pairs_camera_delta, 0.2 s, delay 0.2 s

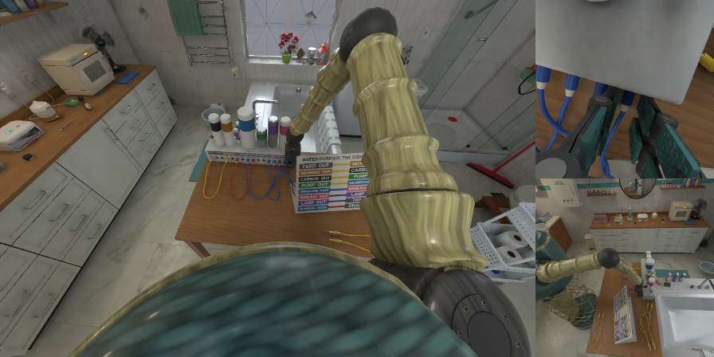R 133 -87 1081, 1 54 84, 100 6 -6, 22. Base. Head -18 52. Camera 1661, 0 -61 -79

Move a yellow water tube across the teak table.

position x=+23 y=-15 z=-40 rotation rx=-1.1 ry=-10.7 rz=-14.3 | base forward=+0 left=+0 turn_left=+0.0
